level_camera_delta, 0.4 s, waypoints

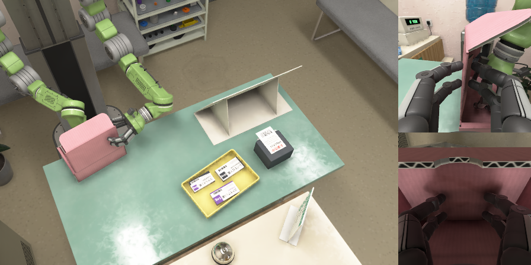R -396 1393 759, 16 97 -20, 79 -1 61, 63, tips 18 -39 147, 18 40 146, -18 40 147, -18 -41 146. L -311 1255 753, -79 17 -59, -59 1 80, 11, tips 18 17 144, 18 -10 143, -18 -11 145, -18 14 144. Base. Camera 2266, 2 85 53, 100 -3 0

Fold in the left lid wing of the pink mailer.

R498517500499501502518t500495501i500513502m500500500r500500500 L519501517500500500548t500526502i500469502m500469500r500526502 B500500500
